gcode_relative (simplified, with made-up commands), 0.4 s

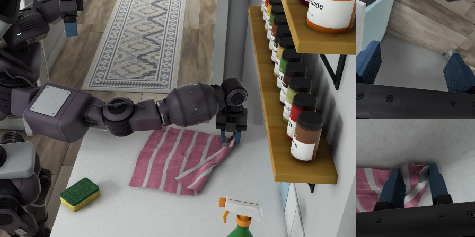R 921 -449 21, 2 -1 -100, 94 -34 2, 36. L 456 -52 269, 0 0 -100, 0 100 0, 94. Camera 501 -1605 990, 17 79 -59, 98 -20 1

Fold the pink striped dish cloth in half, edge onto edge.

T1 G91 G1 X31.9 Y-11.6 Z5.7 A-2.5 B-7.6 C0.2 S36.2
T2 G91 G1 X0.0 Y0.1 Z0.0
